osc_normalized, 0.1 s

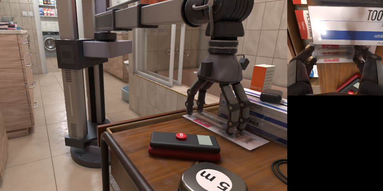R 698 -721 653, 0 1 -100, 74 -67 0, 104, tips 18 -62 148, 18 58 148, -18 58 147, -18 -61 147. Camera 665 -1194 844, -27 91 -30, 96 29 1

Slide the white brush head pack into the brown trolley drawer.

[0.000, 0.000, 0.047, 0.000, 0.000, 0.000, -0.42, 0.000, 0.000, 0.000, 0.000, 0.000, 0.000, 0.000, 0.000, 0.000, 0.000, 0.000, 0.000]
